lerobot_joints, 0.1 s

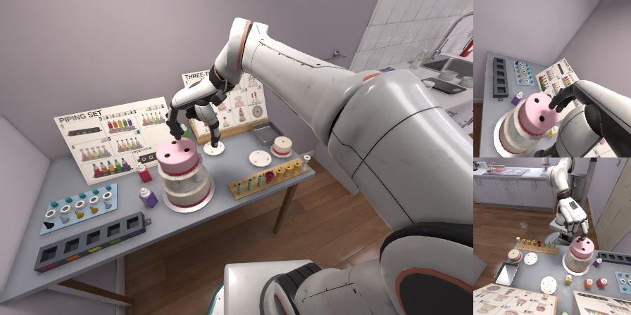R joints -17 -12 104 12 76 -81, 457 258 1108, 3 5 -100, 37 93 5, 99, tips 22 6 176, 34 124 178, 9 128 178, -14 57 94, -30 56 85. Torso joints 392. Base. Camera 21 153 1460, 70 -3 -72, -5 -100 0
{"j1.pos": -17.4, "j2.pos": -11.7, "j3.pos": 103.6, "j4.pos": 12.3, "j5.pos": 75.6, "j6.pos": -80.9, "grip.pos": 72, "thumb_x.pos": 21.6, "thumb_y.pos": 6.3, "thumb_z.pos": 176.4, "index_x.pos": 33.9, "index_y.pos": 124.2, "index_z.pos": 178.0, "middle_x.pos": 8.9, "middle_y.pos": 128.1, "middle_z.pos": 177.7, "ring_x.pos": -14.3, "ring_y.pos": 57.4, "ring_z.pos": 94.2, "little_x.pos": -30.4, "little_y.pos": 55.7, "little_z.pos": 85.4, "t1.pos": 391.5, "forward.pos": 0.0, "left.pos": 0.0, "turn_left.pos": 0.0}

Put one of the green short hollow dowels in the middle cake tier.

{"j1.pos": -11.0, "j2.pos": -13.3, "j3.pos": 106.7, "j4.pos": 11.6, "j5.pos": 80.7, "j6.pos": -89.4, "grip.pos": 57, "thumb_x.pos": 21.6, "thumb_y.pos": 18.2, "thumb_z.pos": 176.4, "index_x.pos": 33.9, "index_y.pos": 112.2, "index_z.pos": 178.0, "middle_x.pos": 8.9, "middle_y.pos": 116.1, "middle_z.pos": 177.7, "ring_x.pos": -14.4, "ring_y.pos": 57.5, "ring_z.pos": 94.2, "little_x.pos": -30.0, "little_y.pos": 55.7, "little_z.pos": 85.2, "t1.pos": 391.5, "forward.pos": -0.1, "left.pos": 0.1, "turn_left.pos": 0.0}
